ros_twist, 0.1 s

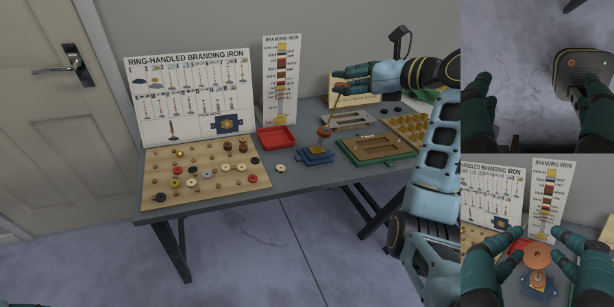R 569 -405 1060, 84 32 -43, 35 -94 0, 34, tips 19 -25 131, 19 25 131, -19 26 131, -19 -26 131. L 251 369 789, 0 0 -100, 0 -100 0, 112, tips 19 66 131, 19 -66 131, -19 -66 131, -19 66 131. Base. Head -12 45. Camera 132 -17 1302, 69 -15 -71, -21 -98 0

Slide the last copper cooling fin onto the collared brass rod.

right_twist: {linear: {x: 0.001, y: -0.010, z: -0.113}, angular: {x: 0.00, y: 0.00, z: 0.00}}
right_gripper: {position: 0.034}
right_thumb: {thumb_x: 0.000, thumb_y: 0.000, thumb_z: 0.000}
right_index: {index_x: 0.000, index_y: 0.000, index_z: 0.000}
right_middle: {middle_x: 0.000, middle_y: 0.000, middle_z: 0.000}
right_ring: {ring_x: 0.000, ring_y: 0.000, ring_z: 0.000}
left_twist: {linear: {x: 0.000, y: 0.000, z: 0.000}, angular: {x: 0.00, y: 0.00, z: 0.00}}
left_gripper: {position: 0.112}
left_thumb: {thumb_x: 0.000, thumb_y: 0.000, thumb_z: 0.000}
left_index: {index_x: 0.000, index_y: 0.000, index_z: 0.000}
left_middle: {middle_x: 0.000, middle_y: 0.000, middle_z: 0.000}
left_ring: {ring_x: 0.000, ring_y: 0.000, ring_z: 0.000}
cmd_vel: {linear: {x: 0.000, y: 0.000}, angular: {z: 0.00}}
head: {pan: 0.00, tilt: 0.00}
